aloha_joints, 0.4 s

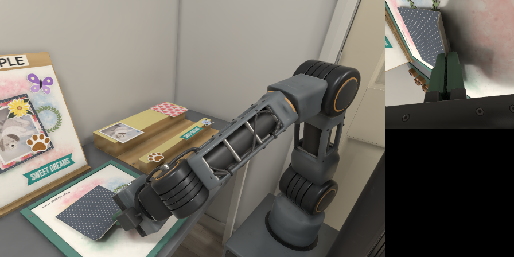R joints -72 13 108 -54 46 2, 314 424 33, 67 18 -72, -70 -18 -69, 1. Torso joints 192. Base. Camera 6 596 416, 57 -69 -45, -74 -66 8
[-1.254, 0.220, 1.888, -0.937, 0.806, 0.028, 0.01, 0.192, 0.000, 0.000, 0.000]

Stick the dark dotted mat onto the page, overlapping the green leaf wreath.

[-1.167, 0.265, 1.736, -0.508, 0.886, -0.382, 0.55, 0.192, 0.000, 0.000, 0.000]
